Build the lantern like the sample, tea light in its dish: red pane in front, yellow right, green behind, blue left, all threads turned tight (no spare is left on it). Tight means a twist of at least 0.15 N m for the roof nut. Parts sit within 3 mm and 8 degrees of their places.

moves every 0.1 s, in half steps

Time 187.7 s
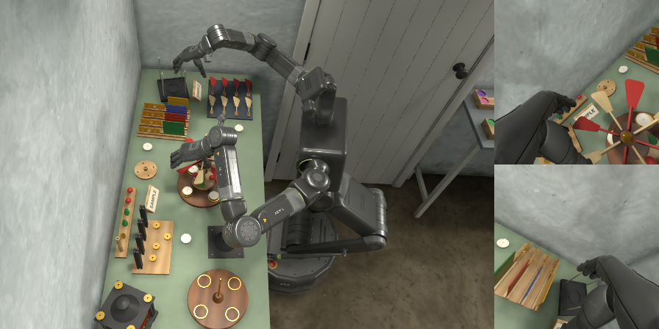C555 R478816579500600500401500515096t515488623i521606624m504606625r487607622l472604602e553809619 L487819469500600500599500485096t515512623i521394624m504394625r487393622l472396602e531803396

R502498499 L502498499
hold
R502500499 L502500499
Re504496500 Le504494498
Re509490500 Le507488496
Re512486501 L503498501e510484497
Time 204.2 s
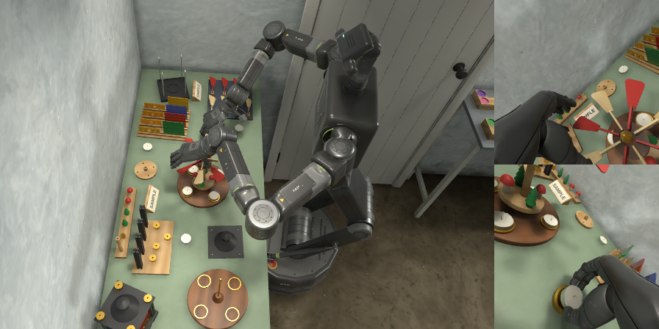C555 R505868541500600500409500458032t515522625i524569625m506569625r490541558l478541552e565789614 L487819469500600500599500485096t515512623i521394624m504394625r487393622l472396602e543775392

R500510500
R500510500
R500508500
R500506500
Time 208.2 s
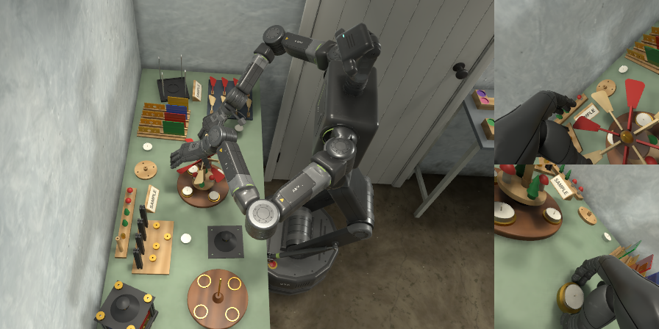C555 R504874541500600500409500458053t515512625i524580625m506580625r490540566l479539559e566794613 L487819469500600500599500485096t515512623i521394624m504394625r487393622l472396602e543775392

Rt500504500i500495500m500495500e496496497
Rt500504500i500495500m500495500
Rt500504500i500495500m500495500
Rt500499500i499500500m500495500
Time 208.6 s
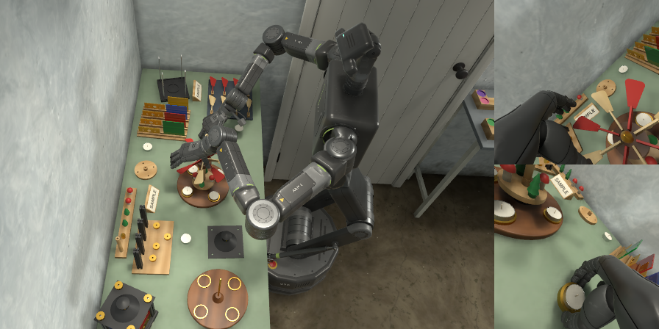C555 R504874541500600499409500458046t515515625i524575626m506575626r490540566l479539559e565793613 L487819469500600500599500485096t515512623i521394624m504394625r487393622l472396602e543775392

Rt500502500i500499500m500499500
Rt500507499i500497499m500498499r500500499l500500499
Rt501513498i500494499m500497498r500500497l500500497
Rt501514498m500495498l501500497
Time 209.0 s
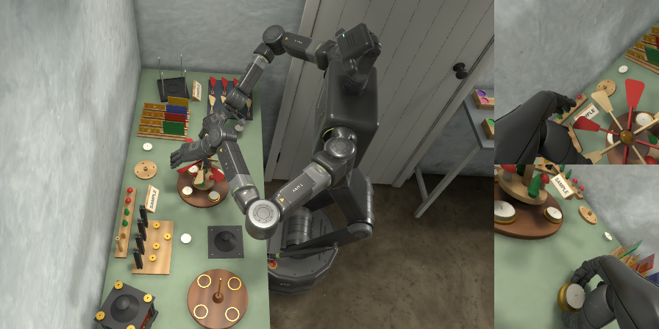C555 R504874541500600500409500458044t515516624i524575625m506575625r490540564l478540557e565793613 L487819469500600500599500485096t515512623i521394624m504394625r487393622l472396602e543775392

R501494502i499493499m500494499r500500497 L503490501
R501484502r500500497l501501498 L503476501
R500466500l500500498 L503460501
R500446500r500500497l500500498 L503448501
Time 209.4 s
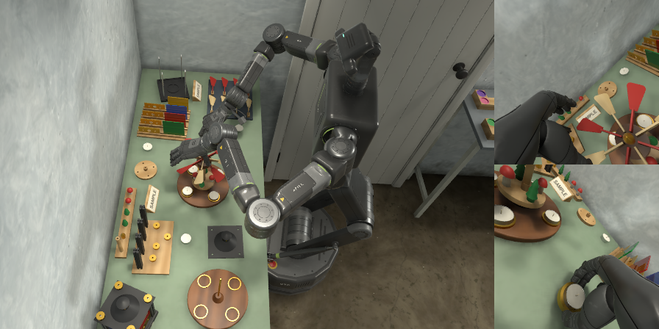C555 R504871541500600500409500458043t515516624i524575625m506574625r490540561l479540555e565792613 L487816469500600500599500485096t515512623i521394624m504394625r487393622l472396602e543773393

R496426504t501513498r500500497l500500498 L503448501
R490410512 L503456501
R477402521500508500500r500501498l500501498e496438515 L502470499
R462404535499520498500
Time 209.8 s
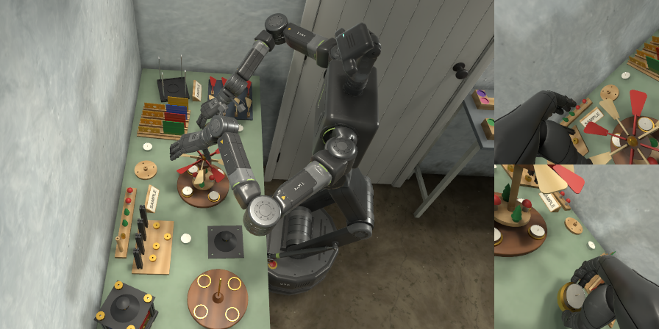C555 R501853544500600499408499461043t515516624i524575625m506574625r490540558l478541552e565782617 L487807469500600500599500485096t515512623i521394624m504394625r487393622l472396602e542770393

R449410546499526498500
R439420553500528500500m500494498r500501499l500501499
R436426556500528500500
R433428558500530500500 L503498501
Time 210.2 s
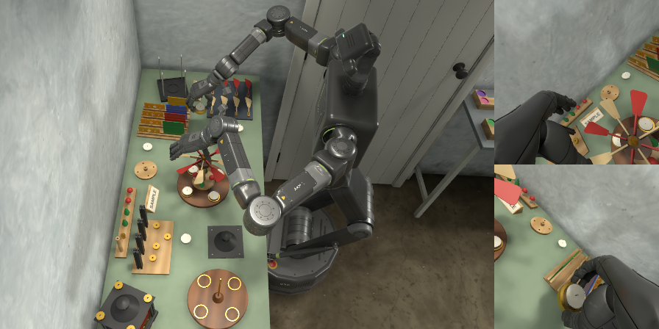C555 R488837554500600499402500480043t515516624i524575625m506574625r490541557l478542551e565774618 L487807469500600500599500485096t515512623i521394624m504394625r487393622l472396602e542770393

R438432555500530500500r499501499
R445438550503530501500e485470487
R455446540503524501500e484472486
R467460528500518500500e487478488
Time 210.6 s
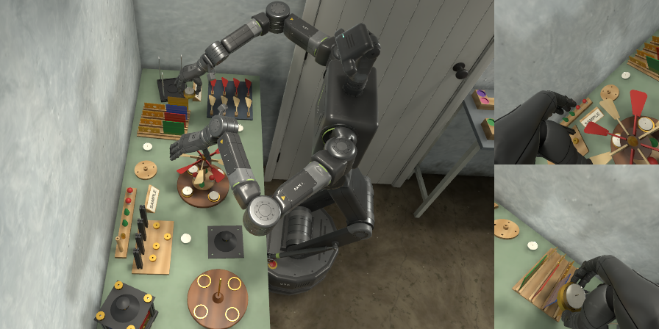C555 R477826564500600500400500498043t515516624i524575625m506574625r490542556l478542551e562768616 L487807469500600500599500485096t515512623i521394624m504394625r487393622l472396602e542770393

R480476519500510500500
hold
R501494502
hold
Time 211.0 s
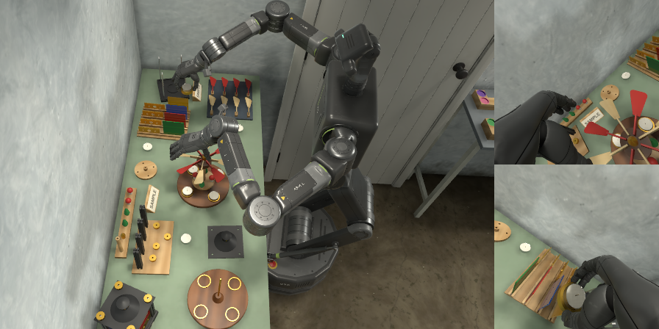C555 R475824565500600500400500501043t515516624i524575625m506574625r490542556l478542551e561766615 L487807469500600500599500485096t515512623i521394624m504394625r487393622l472396602e542771393

hold
hold
hold
L503496501
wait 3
R503498501
R502498504 B500500501
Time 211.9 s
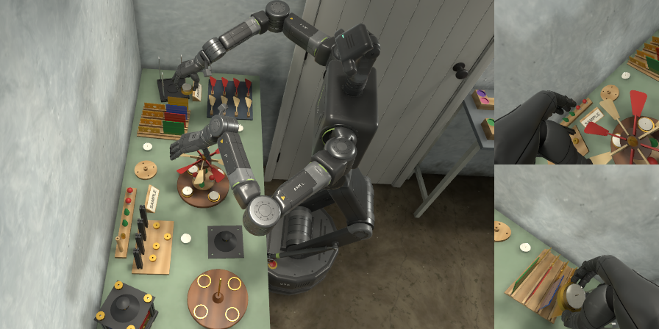C555 R475824565500600500400500501043t515516624i524575625m506574625r490542556l478542551e561766615 L487807469500600500599500485096t515512623i521394624m504394625r487393622l472396602e542771393

R504498509500502500500 B500501503
R507496514 B500501505
R511496517500504500500 B500502507
R513496521500504500500 B500502509
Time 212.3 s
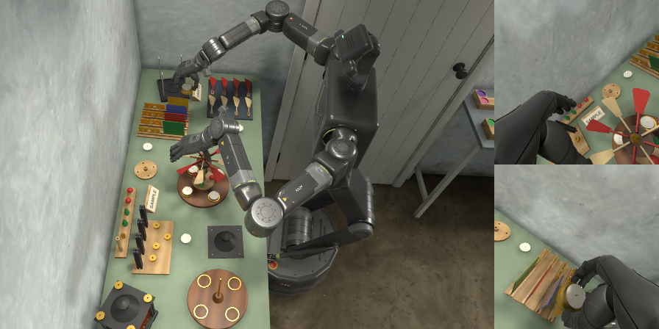C555 R475824566500600500400500502043t515516624i524575625m506574625r490542556l478542551e561766615 L487807467500600500599500487096t515512623i521394624m504394625r487393622l472396602e543771392

R514498529500504500500 B500503511
R516498532500504500500 B500503512
R519498538500506500500 B500504514
R520496539500508500500 B500504516
